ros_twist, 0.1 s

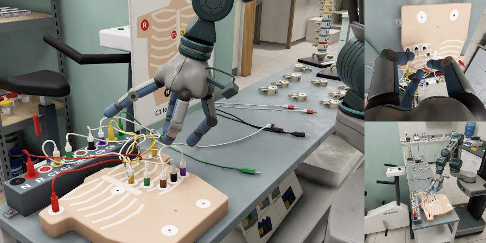R 486 136 150, 23 17 -96, 71 65 29, 147, tips 0 -47 158, 18 0 157, 0 119 142, -18 0 157. Base. Camera 35 651 459, 58 -72 -39, -78 -63 0

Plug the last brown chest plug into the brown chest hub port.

twist: {linear: {x: 0.006, y: -0.222, z: 0.012}, angular: {x: -0.07, y: 0.08, z: 0.39}}
gripper: {position: 0.147}
thumb: {thumb_x: 0.000, thumb_y: 0.000, thumb_z: 0.000}
index: {index_x: 0.000, index_y: 0.000, index_z: 0.000}
middle: {middle_x: 0.000, middle_y: 0.000, middle_z: 0.000}
ring: {ring_x: 0.000, ring_y: 0.000, ring_z: 0.000}
cmd_vel: {linear: {x: 0.000, y: 0.000}, angular: {z: 0.00}}
